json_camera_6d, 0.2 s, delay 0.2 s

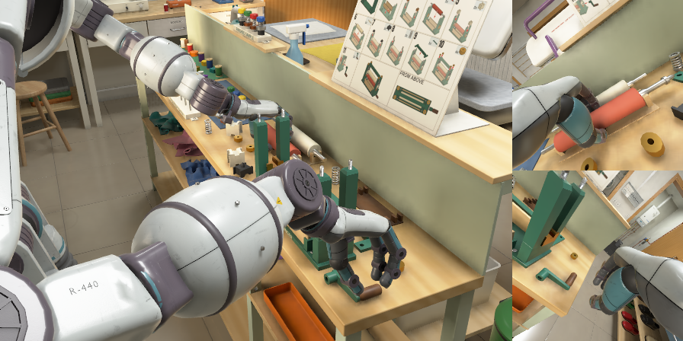R 190 184 876, 25 90 37, 88 -37 31, 25, tips 21 35 153, 30 80 155, 5 80 154. L 62 -90 1534, 38 74 55, -84 53 -12, 43, tips 22 -27 153, 30 -90 154, 6 -91 154. Base. Camera 672, -4 -88 -47
{"right": {"position": [0.190, 0.184, 0.876], "rotation": [-0.411, -0.244, 0.878, 0.876, -0.373, 0.306], "gripper": 0.025, "thumb": [0.021, 0.035, 0.153], "index": [0.030, 0.080, 0.155], "middle": [0.005, 0.080, 0.154]}, "left": {"position": [0.062, -0.090, 1.534], "rotation": [0.380, 0.419, -0.825, -0.842, 0.526, -0.121], "gripper": 0.043, "thumb": [0.022, -0.027, 0.153], "index": [0.030, -0.090, 0.154], "middle": [0.006, -0.091, 0.154]}, "base": [0.000, 0.000, 0.000]}

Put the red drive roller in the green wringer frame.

{"right": {"position": [0.190, 0.184, 0.876], "rotation": [-0.411, -0.244, 0.878, 0.876, -0.373, 0.306], "gripper": 0.025, "thumb": [0.022, 0.035, 0.154], "index": [0.030, 0.080, 0.154], "middle": [0.005, 0.080, 0.154]}, "left": {"position": [0.062, -0.090, 1.533], "rotation": [0.380, 0.419, -0.825, -0.842, 0.526, -0.121], "gripper": 0.025, "thumb": [0.025, -0.060, 0.144], "index": [0.029, -0.069, 0.149], "middle": [0.007, -0.078, 0.151]}, "base": [0.000, 0.000, 0.000]}
